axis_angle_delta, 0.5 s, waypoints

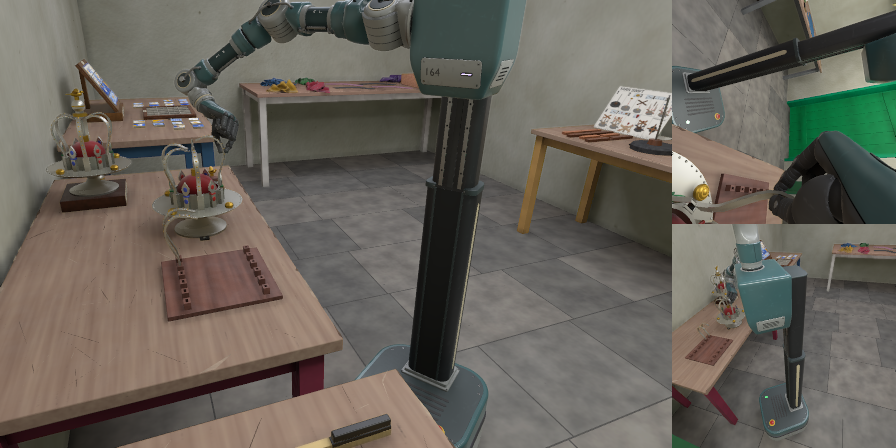R 215 -584 983, 47 33 -82, -47 88 8, 0, tips 15 39 125, 16 54 125, 7 45 63, -10 43 56, -22 42 51. Base. Camera 1093 364 1308, -77 -49 -40, -55 84 3

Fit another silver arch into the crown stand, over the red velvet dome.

position: -0.1 0.2 -0.6; rotation: -0.53 -0.20 -0.82 1.8; thumb: 0.1 1.1 -0.3; index: 0.2 -1.0 -0.3; middle: 0.0 0.0 0.0; ring: 0.0 -0.1 0.0; little: 0.0 0.0 0.1
base: 0.0 0.0 0.0
